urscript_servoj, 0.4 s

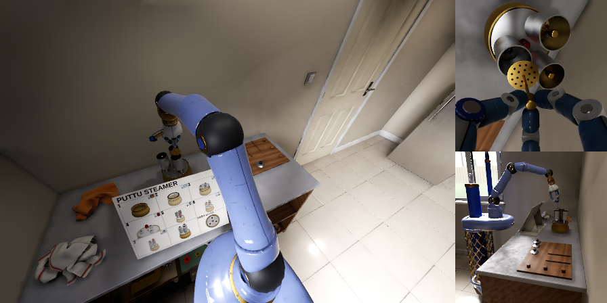R joints -6 28 7 76 -4 56 15, 646 111 315, 33 7 -94, 94 -5 32, 8, tips 0 -13 146, 11 6 147, -10 6 147. Torso joints 595. Base. Camera 16 116 785, 66 -31 -68, -42 -91 0
servoj([-0.0976, 0.4885, 0.1269, 1.3326, -0.0659, 0.9820, 0.2619])
rq_move(240)
set_thumb([0.000, -0.013, 0.146])
set_index([0.011, 0.006, 0.147])
set_middle([-0.010, 0.006, 0.147])
set_torso([0.595])
set_base([0.000, 0.000, 0.0000])

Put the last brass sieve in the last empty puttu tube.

servoj([-0.1107, 0.5130, 0.1308, 1.3042, -0.0640, 1.0313, 0.2688])
rq_move(255)
set_thumb([0.000, -0.006, 0.143])
set_index([0.002, 0.001, 0.142])
set_middle([-0.002, 0.001, 0.142])
